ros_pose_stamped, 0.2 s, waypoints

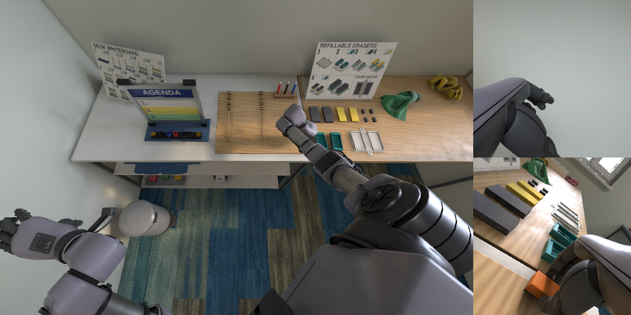R 299 -660 34, -3 -2 -100, -77 -64 4, 21, tips 15 28 124, 22 64 126, 5 64 125, -11 40 65, -27 38 59. L 560 273 397, 65 28 -71, -56 -45 -69, 96, tips 15 12 123, 26 -105 124, 5 -106 125, -16 -106 122, -40 -102 103. Base. Camera 202 -41 869, 29 -28 -92, -70 -71 0
right_pose: {position: {x: 0.2994, y: -0.6599, z: 0.0338}, orientation: {x: 0.906, y: -0.423, z: -0.008, w: 0.017}}
right_gripper: {position: 0.0213}
right_thumb: {thumb_x: 0.0148, thumb_y: 0.0277, thumb_z: 0.1244}
right_index: {index_x: 0.0220, index_y: 0.0642, index_z: 0.1257}
right_middle: {middle_x: 0.0050, middle_y: 0.0639, middle_z: 0.1252}
right_ring: {ring_x: -0.0113, ring_y: 0.0401, ring_z: 0.0654}
right_little: {little_x: -0.0271, little_y: 0.0377, little_z: 0.0586}
left_pose: {position: {x: 0.5597, y: 0.2732, z: 0.3969}, orientation: {x: -0.817, y: 0.432, z: -0.237, w: 0.299}}
left_gripper: {position: 0.0960}
left_thumb: {thumb_x: 0.0150, thumb_y: 0.0120, thumb_z: 0.1231}
left_index: {index_x: 0.0259, index_y: -0.1054, index_z: 0.1244}
left_middle: {middle_x: 0.0050, middle_y: -0.1062, middle_z: 0.1253}
left_ring: {ring_x: -0.0161, ring_y: -0.1063, ring_z: 0.1217}
left_little: {little_x: -0.0397, little_y: -0.1020, little_z: 0.1032}
base: {forward: 0.0000, left: 0.0000, turn_left: 0.000}

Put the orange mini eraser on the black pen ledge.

right_pose: {position: {x: 0.3045, y: -0.6501, z: 0.0626}, orientation: {x: 0.906, y: -0.423, z: -0.008, w: 0.017}}
right_gripper: {position: 0.0052}
right_thumb: {thumb_x: 0.0197, thumb_y: 0.0663, thumb_z: 0.1067}
right_index: {index_x: 0.0200, index_y: 0.0420, index_z: 0.1175}
right_middle: {middle_x: 0.0050, middle_y: 0.0454, middle_z: 0.1167}
right_ring: {ring_x: -0.0114, ring_y: 0.0401, ring_z: 0.0612}
right_little: {little_x: -0.0270, little_y: 0.0373, little_z: 0.0566}
left_pose: {position: {x: 0.5597, y: 0.2732, z: 0.3970}, orientation: {x: -0.817, y: 0.435, z: -0.234, w: 0.297}}
base: {forward: 0.0003, left: 0.0002, turn_left: 0.000}
